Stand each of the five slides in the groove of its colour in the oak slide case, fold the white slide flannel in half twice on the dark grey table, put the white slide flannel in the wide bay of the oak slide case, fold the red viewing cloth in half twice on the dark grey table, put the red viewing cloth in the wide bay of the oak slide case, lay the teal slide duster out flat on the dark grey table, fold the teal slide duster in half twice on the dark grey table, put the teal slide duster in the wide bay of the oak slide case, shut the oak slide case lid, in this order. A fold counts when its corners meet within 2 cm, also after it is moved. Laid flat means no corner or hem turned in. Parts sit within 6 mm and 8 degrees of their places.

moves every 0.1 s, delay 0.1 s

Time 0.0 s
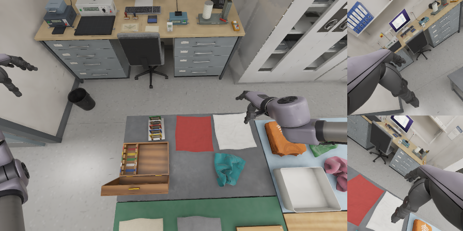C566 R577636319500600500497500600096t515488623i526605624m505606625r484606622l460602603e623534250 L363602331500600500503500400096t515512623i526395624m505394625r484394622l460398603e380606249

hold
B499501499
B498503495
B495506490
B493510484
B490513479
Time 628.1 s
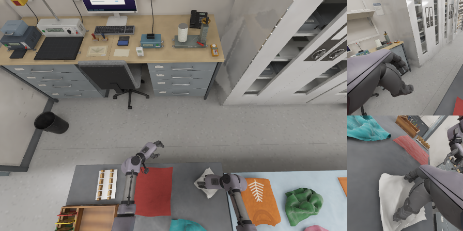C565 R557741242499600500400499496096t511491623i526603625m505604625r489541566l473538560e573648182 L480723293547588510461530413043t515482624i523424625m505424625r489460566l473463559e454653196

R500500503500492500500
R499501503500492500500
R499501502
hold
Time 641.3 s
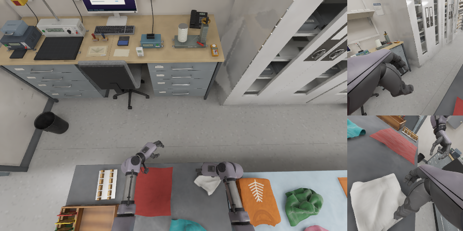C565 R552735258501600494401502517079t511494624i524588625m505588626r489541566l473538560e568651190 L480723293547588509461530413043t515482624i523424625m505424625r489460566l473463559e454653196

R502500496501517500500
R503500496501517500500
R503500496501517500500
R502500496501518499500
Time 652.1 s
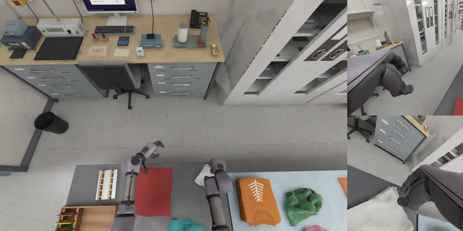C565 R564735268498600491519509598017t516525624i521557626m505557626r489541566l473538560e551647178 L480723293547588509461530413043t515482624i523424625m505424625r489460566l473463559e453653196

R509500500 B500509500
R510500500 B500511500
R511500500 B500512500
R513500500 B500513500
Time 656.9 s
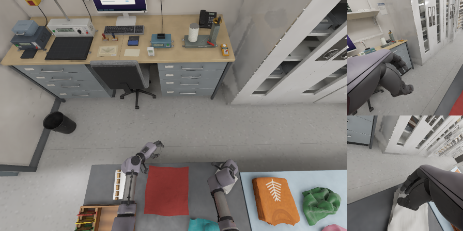C567 R584738261497600494579506561017t516525624i521557626m505557626r489541566l473538560e558650177 L479723284547588510461530413043t515482624i523424625m505424625r489460566l473463559e453653187

R500506501
R499506501
R500505500
R500504500
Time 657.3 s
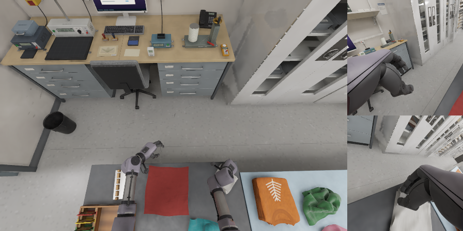C567 R584741261497600494579506561017t516525624i521557626m505557626r489541566l473538560e558651178 L479723284547588510461530413043t515482624i523424625m505424625r489460566l473463559e453653187

R500504500
hold
hold
hold
Rt501508501
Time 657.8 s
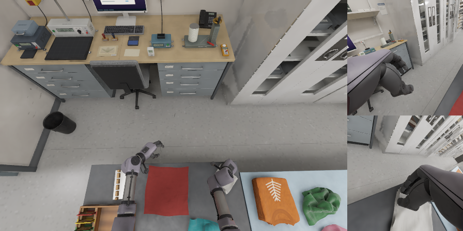C567 R584741261497600494579506561017t516524624i521556625m505556625r489541566l473538560e558651179 L479723284547588510461530413043t515482624i523424625m505424625r489460566l473463559e453653187

hold
Rt502510500
Rt503513499
Rt503512499
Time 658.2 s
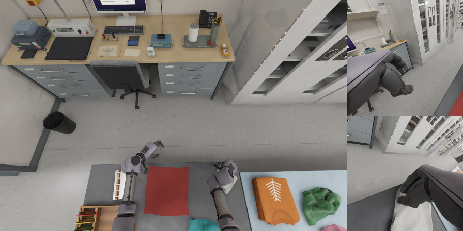C567 R584741261496600494579507561014t516528626i521557625m505556625r489541566l473538560e558651179 L479723284547588510461530413043t515482624i523424625m505424625r489460566l473463559e453653187

hold
hold
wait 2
R500502498
R500500498
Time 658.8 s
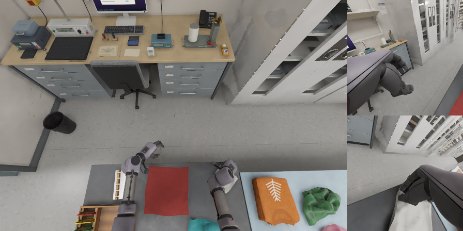C567 R584741261496600494579507561009t516533626i521557626m505557626r489541566l473538560e558651179 L479723284547588510461530413043t515482624i523424625m505424625r489460566l473463559e453653187

R500498499
R500496500
R500495500
R500495500500499500500
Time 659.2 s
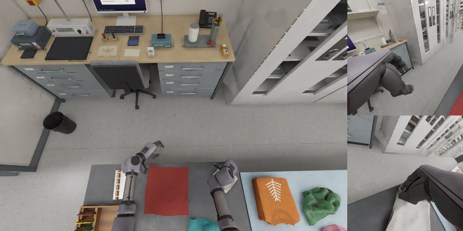C567 R584740261497600494579506561004t518538625i521557626m505557626r489541566l473538560e558651178 L479723284547588510461530413043t515482624i523424625m505424625r489460566l473463559e453653187

R502495500500495500500
R504496501499490501500
R505497501499488502500
R505497501499488502500
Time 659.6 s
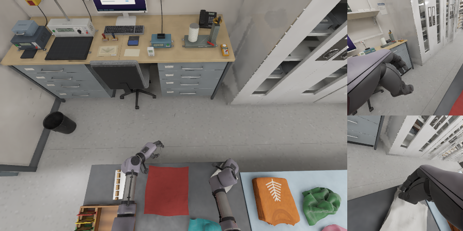C567 R585738261496600493573508568004t518538625i521557626m505557626r489541566l473538560e559650176 L479723284547588510461530413043t515482624i523424625m505424625r489460566l473463559e453653187

R505497500499488501500
R504497500499487502500
R504497501499488502500
R505497501499488502500
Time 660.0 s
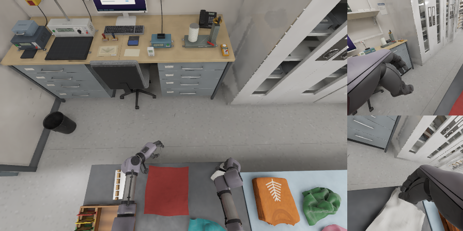C567 R587737261496599491561510579004t518538625i521557626m505557626r489541566l473538560e564649174 L479723284547588510461530413043t515482624i523424625m505424625r489460566l473463559e453653187

R505497501499488502500
R505497500499487501500
R505496501499487501500
R504497501499489502500
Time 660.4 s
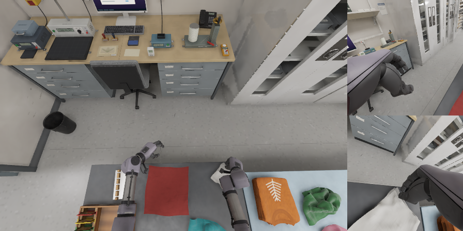C567 R589735261495599488543513590004t518538625i521557626m505557626r489541566l473538560e570648173 L479723284547588510461530413043t515482624i523424625m505424625r489460566l473463559e453653187

R503498501499493501500
hold
hold
hold
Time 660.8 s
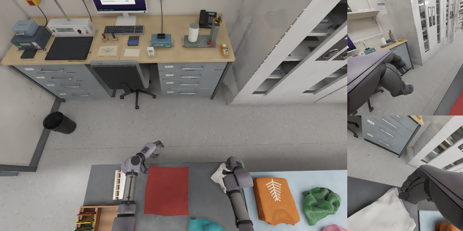C567 R590734262495599487535514593004t518538625i521557626m505557626r489541566l473538560e573648173 L479723284547588510461530413043t515482624i523424625m505424625r489460566l473463559e453653187

R500500500t499497499i500505500m500505499
hold
Rt499497500i501511502m500506500
Ri501511502m500511503
Ri501511501m500511503
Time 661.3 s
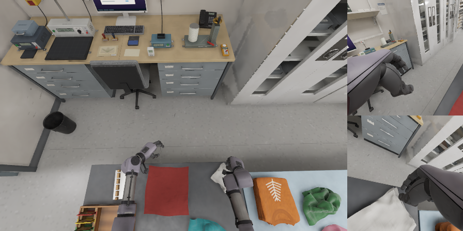C567 R590734262495599487535514593012t517536624i522564626m505562625r489541566l473538560e573648173 L479723284547588510461530413043t515482624i523424625m505424625r489460566l473463559e453653187

Ri501511501m500511503
Ri501511501m500510502
Ri501511500m500509501
Ri501511499m500508500
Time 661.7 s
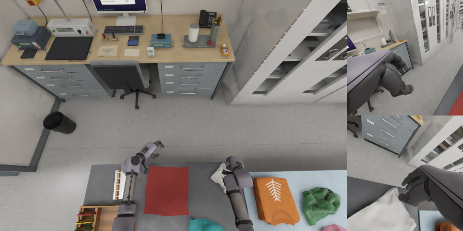C567 R590734262495599487535514593028t517535625i523579628m505576629r489541566l473538560e573648173 L479723284547588510461530413043t515482624i523424625m505424625r489460566l473463559e453653187

Ri501511499m500508499
Ri501510499m500508499
Ri501507499m500508499
Ri501506499m500509499
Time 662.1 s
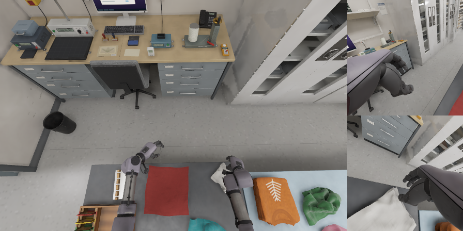C567 R590734262495599487535514593040t517535625i525593627m505587628r489541566l473538560e573648173 L479723284547588510461530413043t515482624i523424625m505424625r489460566l473463559e453653187

R498501499501497500500m500508499
R496501498501493500500i500503500m500508499
R495501497501491500500i500503499m500508498
R495501498501491500500i500504499m500506498
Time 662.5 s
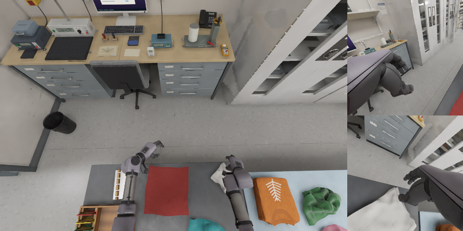C567 R589735261496599487530513594049t517535625i525600626m505597627r489541566l473538560e573647173 L479723284547588510461530413043t515482624i523424625m505424625r489460566l473463559e453653187

R495501498501492500500
R495501498501492500500
R495501498501491500500
R495501498500491500500
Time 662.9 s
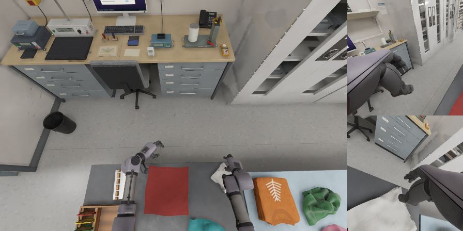C567 R587735260498599488518512598054t517535625i526604625m505603625r489541566l473538560e573647171 L479723284547588510461530413043t515482624i523424625m505424625r489460566l473463559e453653187

R495501498500492500500
R496501498501492500500
R496501497501492500500
R496501497501492500500
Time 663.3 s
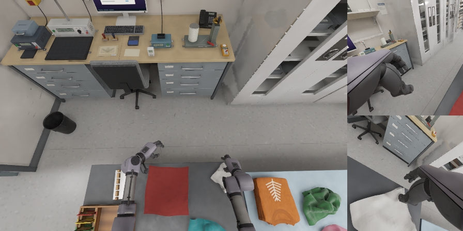C567 R585736260499599489507511599054t517535625i526604625m505603625r489541566l473538560e574646171 L479723284547588510461530413043t515482624i523424625m505424625r489460566l473463559e453653187

hold
R499500500
hold
hold
R500504500
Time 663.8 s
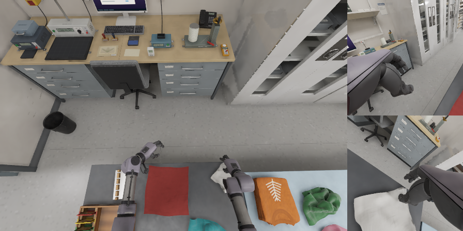C567 R584736259500599490498510599054t517535625i526604625m505603625r489541566l473538560e574646170 L479723284547588510461530413043t515482624i523424625m505424625r489460566l473463559e453653187

R500507499
R500509499
R501508499500499500500
R501507500
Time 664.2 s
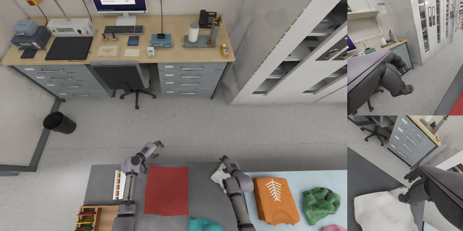C567 R584738259500599490498510599054t517535625i526604625m505603625r489541566l473538560e574647171 L479723284547588510461530413043t515482624i523424625m505424625r489460566l473463559e453653187

R500505500
R500504500
R500504500
R500502500
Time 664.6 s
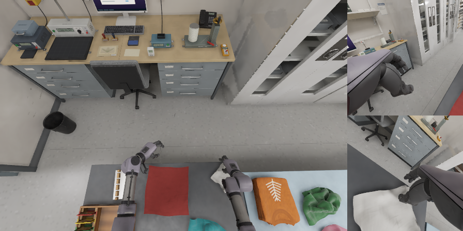C567 R584741259500599490497510599054t517535625i526604625m505603625r489541566l473538560e573647172 L479723284547588510461530413043t515482624i523424625m505424625r489460566l473463559e453653187

hold
hold
hold
R500501502498500500500
R500502505496500500500
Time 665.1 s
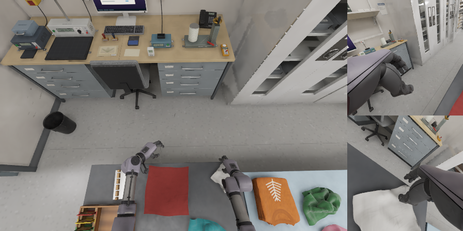C567 R584741259500599490497510599054t517535625i526604625m505603625r489541566l473538560e573647173 L479723284547588510461530413043t515482624i523424625m505424625r489460566l473463559e453653187

R500502507494500500500
R500502507493500500500
R500502506493500500500
R500502506493500500500
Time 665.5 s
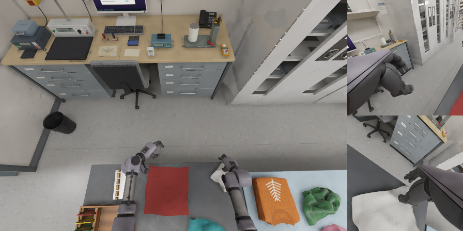C567 R584742261500598482497518598055t517534625i526604625m505603625r489541566l473538560e573649177 L479723284547588510461530413043t515482624i523424625m505424625r489460566l473463559e453653187

R500502507492500499500
R499502507491500499500
R499502507491500500500
R500502507491500500500
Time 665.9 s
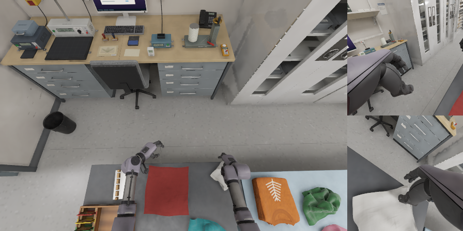C567 R584742263501596470497530595055t517533625i526604625m505603625r489541566l473538560e572651184 L479723284547588510461530413043t515482624i523424625m505424625r489460566l473463559e453653187

R500502507491500500500
R499502507490500500500
R499502507490500500500
R500502507490500499500
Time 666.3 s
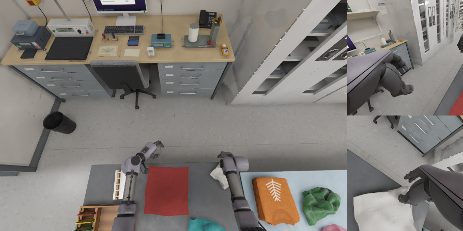C567 R584743265501590457497543590055t517533625i526604625m505603625r489541566l473538560e572653193 L479723284547588510461530413043t515482624i523424625m505424625r489460566l473463559e453653187

R500502506490500499500
R500502507489500500500
R500502507489500500500
R500502507489500499500
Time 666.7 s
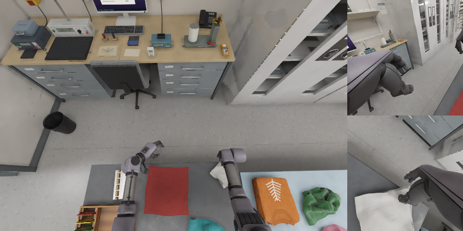C567 R584743267501582443498557582055t517533625i526604625m505603625r489541566l473538560e570653204 L479723284546588510461530413043t515482624i523424625m505424625r489460566l473463559e454653187

R500503506489500499500
R500502506490500500500
R500501504494500500500
hold
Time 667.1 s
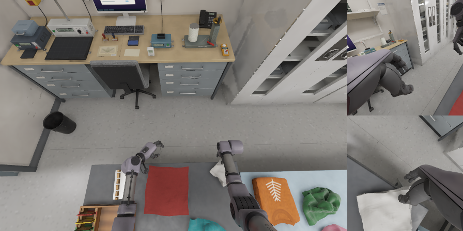C567 R584744270501572431498569572056t517533625i526604625m505603625r489541566l473538560e569652218 L479723284546588510461530413043t515482624i523424625m505424625r489460566l473463559e454653187

hold
R499500499500500500500
Ri500504498m500493500
Ri500498501m500489501
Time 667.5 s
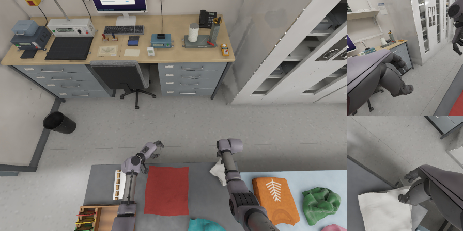C567 R584744270502571429498571571055t517534625i526604625m505603625r489541566l473538560e568652219 L479723284547588510461530413043t515482624i523424625m505424625r489460566l473463559e453653187

R500501500i499489503m500489501
Ri499489503m500491501
Ri499489502m500491500
Ri499490501m500491500
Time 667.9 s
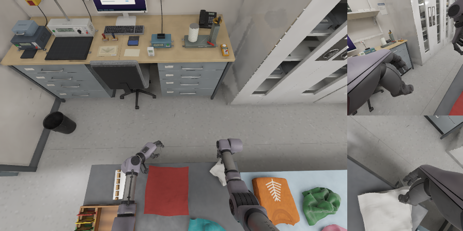C567 R584744270502571429498571571043t517534625i525593628m505589626r489541566l473538560e568652219 L479723284547588510461530413043t515482624i523424625m505424625r489460566l473463559e453653187

Ri499491501m500492500
Ri499490500m500492500
Ri499492500m500492500
Ri499494500m500492500
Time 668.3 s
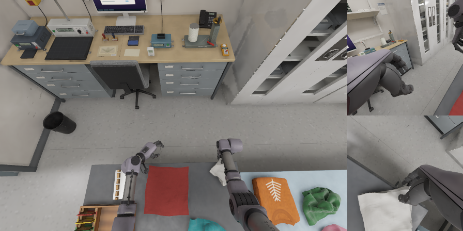C567 R584744270502571429498571571032t517534625i524582629m505580626r489541566l473538560e568652219 L479723284547588510461530413043t515482624i523424625m505424625r489460566l473463559e453653187

Ri500495500m500492500
Rm500492499
Rm500494499
Ri500499499
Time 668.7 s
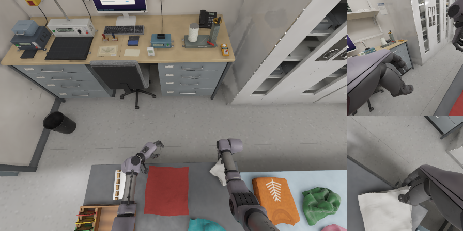C567 R584744270502571429498571571023t517534625i523574629m505568626r489541566l473538560e568652219 L479723284547588510461530413043t515482624i523424625m505424625r489460566l473463559e453653187

hold
Ri500498499
Ri500496499
Ri500496499
Ri500496499
Ri500497499
Ri500497499
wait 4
R500499499505500500500
